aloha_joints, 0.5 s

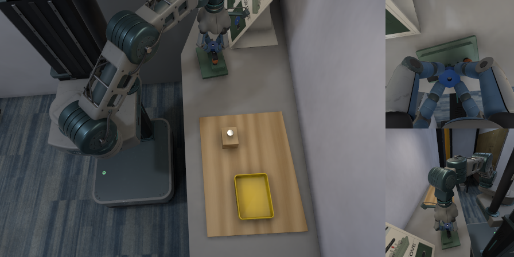R joints -43 -89 47 50 -1 83 -173, -161 484 99, 0 -1 -100, 59 -81 1, 30, tips 0 -25 157, 24 0 157, 0 24 157, -25 0 157. Torso joints 558. Base. Camera 484 413 810, -41 -3 -91, 6 100 -6
[-0.758, -1.556, 0.824, 0.873, -0.015, 1.453, -3.018, 0.19, 0.000, -0.025, 0.157, 0.024, 0.000, 0.157, 0.000, 0.024, 0.157, -0.025, 0.000, 0.157, 0.558, 0.000, 0.000, 0.000]

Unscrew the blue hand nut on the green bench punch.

[-0.636, -1.652, 0.991, 0.571, -0.203, 1.582, -3.029, 0.09, 0.000, -0.016, 0.153, 0.008, 0.000, 0.150, -0.001, 0.008, 0.150, -0.008, 0.000, 0.149, 0.558, 0.000, 0.000, 0.000]
